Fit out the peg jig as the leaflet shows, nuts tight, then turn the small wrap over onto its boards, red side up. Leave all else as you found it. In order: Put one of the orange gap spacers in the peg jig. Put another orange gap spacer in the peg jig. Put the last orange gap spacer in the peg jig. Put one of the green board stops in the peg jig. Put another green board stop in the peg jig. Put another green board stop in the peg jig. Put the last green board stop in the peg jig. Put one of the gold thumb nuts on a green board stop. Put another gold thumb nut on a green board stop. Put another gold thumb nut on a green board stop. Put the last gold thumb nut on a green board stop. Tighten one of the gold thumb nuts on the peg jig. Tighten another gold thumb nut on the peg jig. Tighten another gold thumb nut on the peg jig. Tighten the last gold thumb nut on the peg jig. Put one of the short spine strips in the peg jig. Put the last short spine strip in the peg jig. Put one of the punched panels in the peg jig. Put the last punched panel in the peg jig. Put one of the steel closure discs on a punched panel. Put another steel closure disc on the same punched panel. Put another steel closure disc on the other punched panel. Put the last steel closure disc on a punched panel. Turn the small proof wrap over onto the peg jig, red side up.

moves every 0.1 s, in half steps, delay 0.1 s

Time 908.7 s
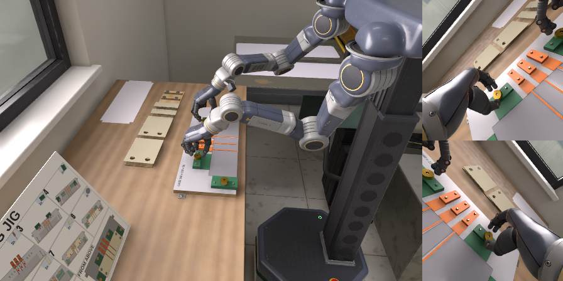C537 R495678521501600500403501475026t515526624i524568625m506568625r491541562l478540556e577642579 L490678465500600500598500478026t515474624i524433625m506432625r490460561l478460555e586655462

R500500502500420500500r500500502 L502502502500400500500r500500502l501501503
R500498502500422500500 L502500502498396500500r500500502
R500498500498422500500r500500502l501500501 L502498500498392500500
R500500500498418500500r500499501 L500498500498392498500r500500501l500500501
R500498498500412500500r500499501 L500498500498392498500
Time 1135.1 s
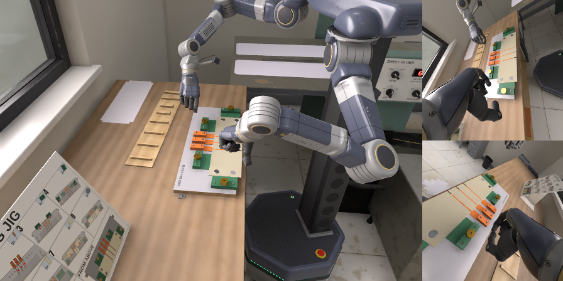C537 R487669517500600501507500400003t518533607i519558608m507544568r490541560l479540555e517591608 L521648423500600500541500409025t516481607i516426608m506456574r490460566l479461559e598629396

R548498404498486500500e458498430
R548498404498484500500e460498424
R550498406500484502500e464500421
R550498406498486502500e469498415
R550498406498486500500
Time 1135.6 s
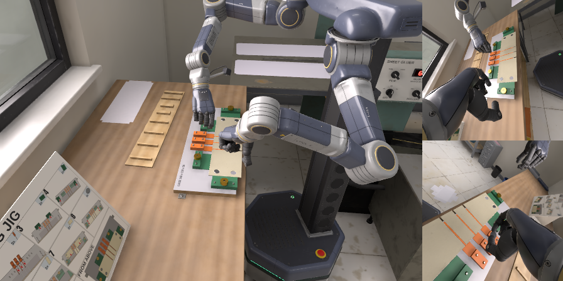C537 R500669490500600501521501402003t518533607i519558608m507544568r490541560l479540555e506590588 L521649423500600500541500409025t516481607i516426608m506456574r490460566l479461559e598629395

R548498406500486500500
R548500406500484500500e488512407
R550498406498484500500e494510403
R550502408498486500500e502516408
R545518413498486502500e509528410
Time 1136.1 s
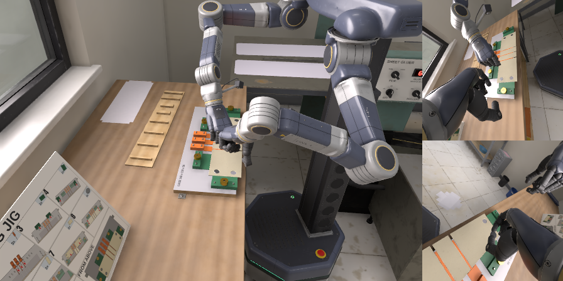C537 R514670462501600501535500406003t518533607i519558608m507544568r490541560l479540555e501591561 L521649423500600500541500409025t516481607i516426608m506456574r490460566l479461559e598629395

R540534425498488502500e515534415
R526550458
R509556489500498500500
R500542504
R500524506
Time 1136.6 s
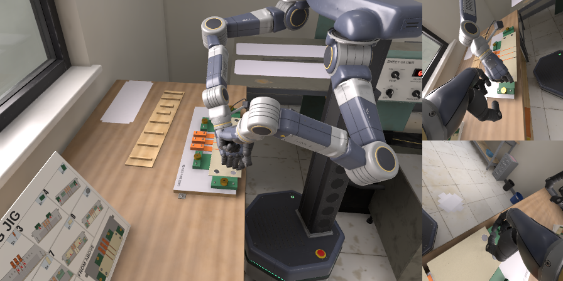C537 R520681449501600501542501409003t518533607i519558608m507544568r490541560l479540555e505601543 L521648423500600500541500409025t516481607i516426608m506456574r490460566l479461559e597629395

R500514502
R502512500
R502510502
R502510502
hold
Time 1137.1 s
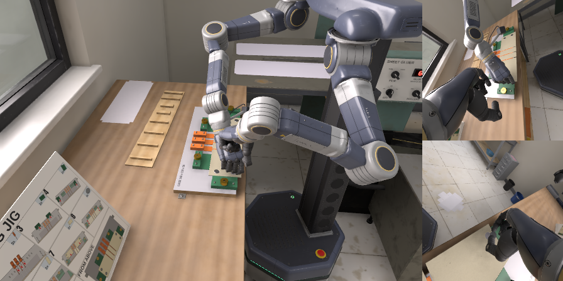C537 R520685449500600501542500409003t518533607i519558608m507544568r490541560l479540555e505605543 L521648423500600500541500409025t516481607i516426608m506456574r490460566l479461559e598629395

R502500502
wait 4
R502500504
hold
hold
hold
R500504504
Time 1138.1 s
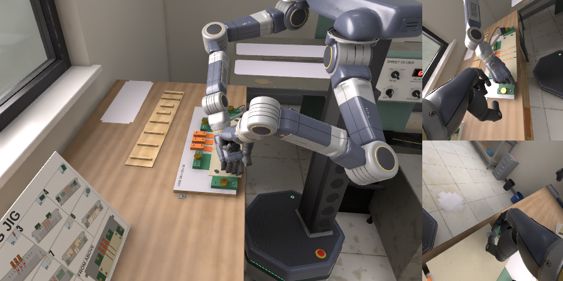C537 R520686449500600500542500409003t518533607i519558608m507544568r490541560l479540555e506606543 L521648423500600500541500409025t516481607i516426608m506456574r490460566l479461559e598629395

R500510504e502504498
R500510504e502504496
R502508502e502506498
hold
hold
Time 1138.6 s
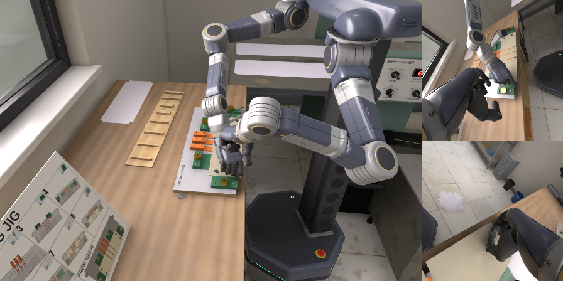C537 R520689450500600501542500409003t518533607i519558608m507544568r490541560l479540555e506607543 L521649423500600500541500409025t516481607i516426608m506456574r490460566l479461559e598629395

R502498502
hold
Rt500501499
Ri500499500
Rt500499500i500501500
Rt500497500i500502500
Rt500496501i500504500
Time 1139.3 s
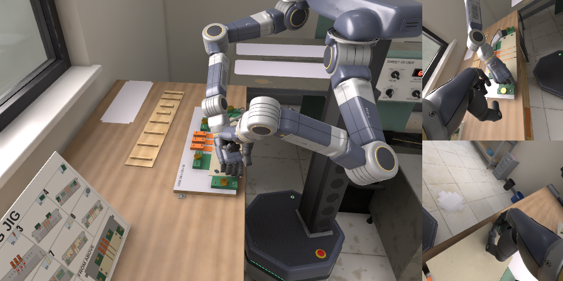C537 R520689450500600501542500409004t518532606i519559608m507544568r490541560l479540555e506607543 L521648423500600500541500409025t516481607i516426608m506456574r490460566l479461559e597629395

Rt500494500i499507500m500500501r500500501l500500501
Rt500495501i499508500m500500504r500500502l500500502
Rt500496500i499506500m500500505r500498503l501499503
Rt499499500m500500505r500499503
Rr500500502l500500502
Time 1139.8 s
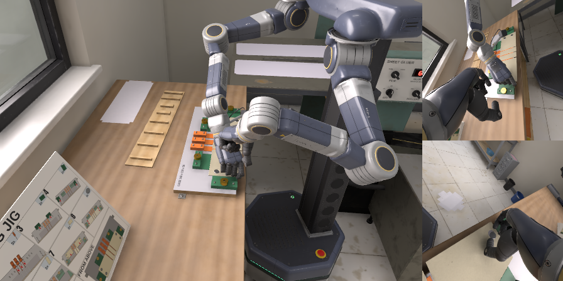C537 R520689450500600501542500409015t518525607i518568608m507544572r490540563l479539557e506607543 L521648423500600500541500409025t516481607i516426608m506456574r490460566l479461559e597629395

R502496502r500500502l500500502
R502482502r500500502
R502468502r500500502
R493466493
R480474480
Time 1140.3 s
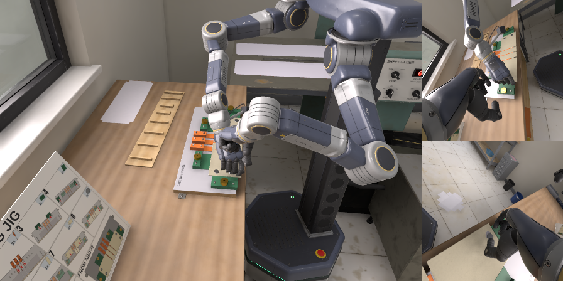C537 R520684449500600500542500409015t517526607i518568608m507544574r490540566l479539559e505605543 L521648423500600500541500409025t516481607i516426608m506456574r490460566l479461559e597629395

R476482476
R480488478
R489494489e505500488
R498498500e501494492
R500498502e500496496
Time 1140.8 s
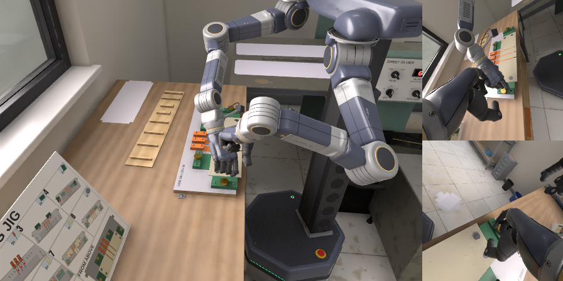C537 R514681444501600501542500409015t517526607i518568608m507544574r490540566l479539559e506604539 L521648423500600500541500409025t516481607i516426608m506456574r490460566l479461559e598629395

hold
hold
hold
R504500504498488500500
R507502507498474500500
R509504509498458498500
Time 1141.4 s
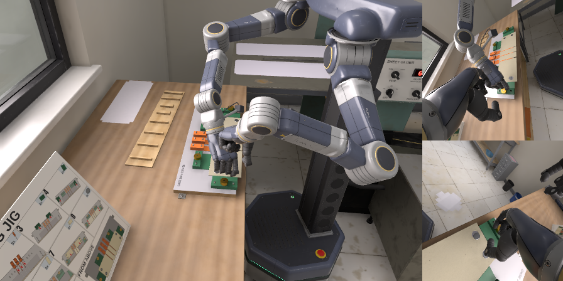C537 R515681444501600500545500411015t517526607i518568608m507544574r490540566l479539559e507605539 L521648423500600500541500409025t516481607i516426608m506456574r490460566l479461559e598629395

R511506511498446496500
R513508511496440496500e526518450
R515508511496438496500e531508436
R513506511496438498500
R511506511498440498500
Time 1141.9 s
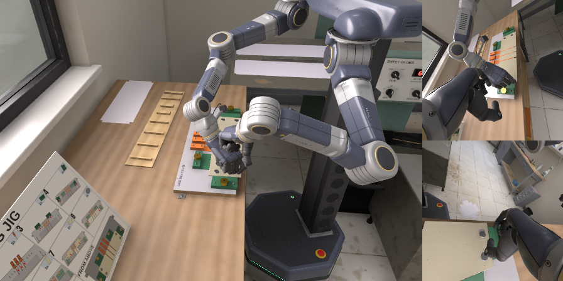C537 R517683446504600499583496444015t517526607i518568608m507544574r490540566l479539559e512610529 L521648423500600500541500409025t516481607i516426608m506456574r490460566l479461559e598629395

R511506509498448498500
R511506509498462498500
R509512509500480500500
R507516509
R505514506
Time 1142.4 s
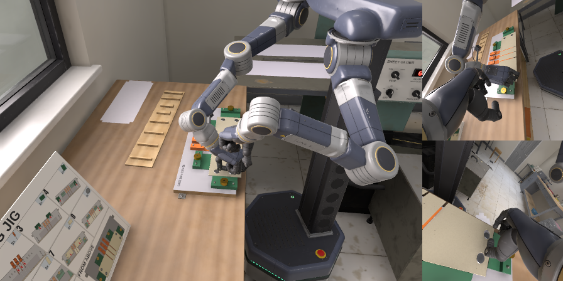C537 R520686448507600499598493482015t517526607i518568608m507544574r490540566l479539559e526612511 L521648423500600500541500409025t516481607i516426608m506456574r490460566l479461559e597629395

R506508504
R508504503
R510500503500500500500
R512498503
R510498503
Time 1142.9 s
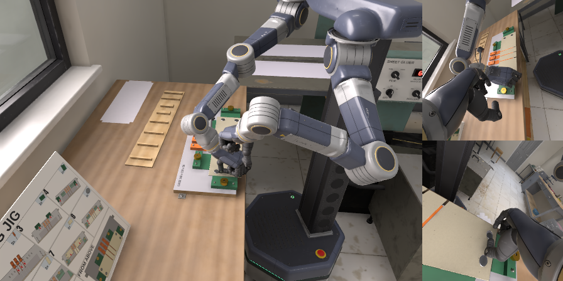C537 R521688448507600499598493482015t517526607i518568608m507544574r490540566l479539559e527613510 L521648423500600500541500409025t516481607i516426608m506456574r490460566l479461559e597629395

R506496504
R504492504
R498482506500500504500
R495472508501500508500
R498468494501500510500
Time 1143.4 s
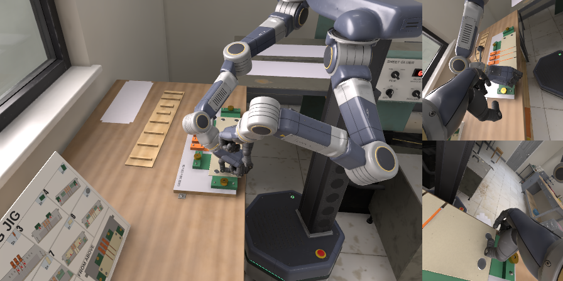C537 R522687448506600499598494482015t517526607i518568608m507544574r490540566l479539559e524612514 L521648423500600500541500409025t516481607i516426608m506456574r490460566l479461559e597629395

R502472478501500508500
R507480468
R510486471
R509492485
hold
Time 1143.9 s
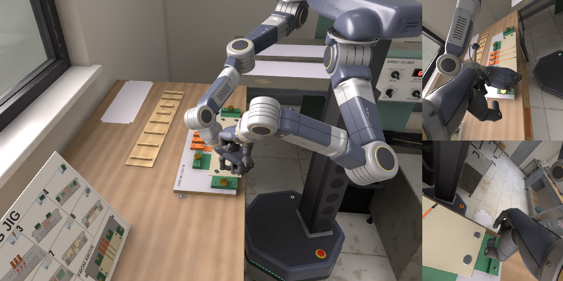C537 R522681442501600500598500482015t517526607i518568608m507544574r490540566l479539559e528608507 L521648423500600500541500409025t516481607i516426608m506456574r490460566l479461559e598629395

R502498506
hold
hold
hold
R489502509498512500500
